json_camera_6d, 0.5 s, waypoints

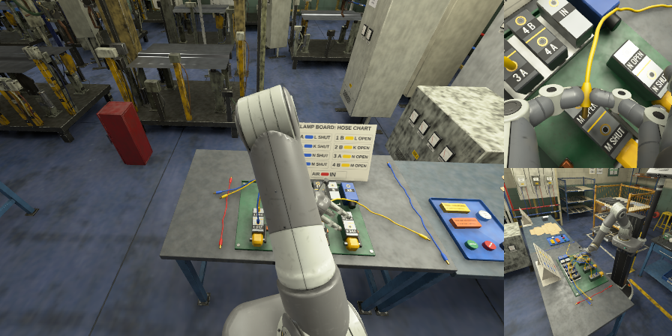R 303 167 949, 54 28 80, 62 51 -60, 5, tips 0 -17 159, 30 101 173, 0 12 161, -30 101 173. Base. Head -13 45. Camera 905, 0 -70 -71
{"arm": {"position": [0.303, 0.167, 0.949], "rotation": [0.572, -0.814, -0.096, 0.621, 0.507, -0.598], "gripper": 0.005, "thumb": [0.000, -0.017, 0.159], "index": [0.030, 0.101, 0.173], "middle": [0.000, 0.012, 0.161], "ring": [-0.030, 0.101, 0.173]}, "base": [0.000, 0.000, 0.000], "head": [-0.225, 0.789]}

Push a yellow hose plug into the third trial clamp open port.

{"arm": {"position": [0.296, 0.176, 0.941], "rotation": [0.790, -0.605, 0.100, 0.517, 0.569, -0.639], "gripper": 0.000, "thumb": [0.000, 0.002, 0.146], "index": [0.030, 0.097, 0.175], "middle": [0.000, -0.017, 0.139], "ring": [-0.030, 0.097, 0.176]}, "base": [0.000, 0.000, 0.000], "head": [-0.225, 0.789]}
